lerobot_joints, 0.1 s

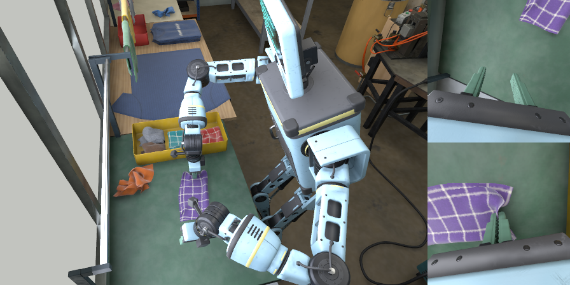R joints 111 15 -115 96 85 -62 86, 450 -32 21, 1 5 -100, -6 -100 -5, 3. L joints 94 68 -73 113 78 -73 -40, 509 322 163, 33 -17 -93, -94 -12 -31, 49. Torso joints 445. Base. Camera 522 714 1086, -14 -65 -75, -98 19 2
{"right_j1.pos": 110.7, "right_j2.pos": 15.2, "right_j3.pos": -115.0, "right_j4.pos": 96.1, "right_j5.pos": 85.3, "right_j6.pos": -62.2, "right_j7.pos": 85.7, "right_grip.pos": 3, "left_j1.pos": 94.2, "left_j2.pos": 67.6, "left_j3.pos": -72.7, "left_j4.pos": 112.8, "left_j5.pos": 77.7, "left_j6.pos": -72.6, "left_j7.pos": -39.7, "left_grip.pos": 45, "t1.pos": 445.2, "forward.pos": 0.0, "left.pos": 0.0, "turn_left.pos": 0.0}

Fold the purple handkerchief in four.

{"right_j1.pos": 112.1, "right_j2.pos": 13.9, "right_j3.pos": -113.4, "right_j4.pos": 95.4, "right_j5.pos": 87.7, "right_j6.pos": -64.9, "right_j7.pos": 85.4, "right_grip.pos": 0, "left_j1.pos": 94.2, "left_j2.pos": 67.6, "left_j3.pos": -72.7, "left_j4.pos": 112.8, "left_j5.pos": 77.7, "left_j6.pos": -72.5, "left_j7.pos": -39.8, "left_grip.pos": 45, "t1.pos": 445.3, "forward.pos": 0.0, "left.pos": 0.1, "turn_left.pos": 0.0}
